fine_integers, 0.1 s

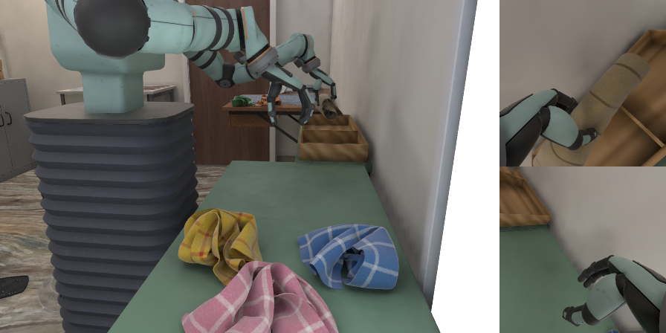R 447 -173 161, 0 0 -100, 98 20 0, 43, tips 12 11 104, 18 67 105, 3 67 105. L 537 339 128, -10 0 -99, -99 1 10, 14, tips 15 -29 103, 18 -56 104, 4 -54 105. Base. Camera 482 -957 297, -14 95 -29, 99 14 -1
44669,-17266,16092,-19875,-24280,12,4340,1214,1127,10418,1803,6710,10509,332,6743,10491,53692,33910,12823,21598,-21809,-1096,1382,1463,-2869,10343,1752,-5617,10428,391,-5405,10544,0,0,0

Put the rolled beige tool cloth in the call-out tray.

44643,-17300,16101,-19872,-24277,-5,4379,1229,1100,10417,1797,6682,10511,337,6688,10488,53681,33874,12984,21601,-21812,-1083,16,1525,-4609,9704,1695,-4722,10224,364,-4598,10217,0,891,0
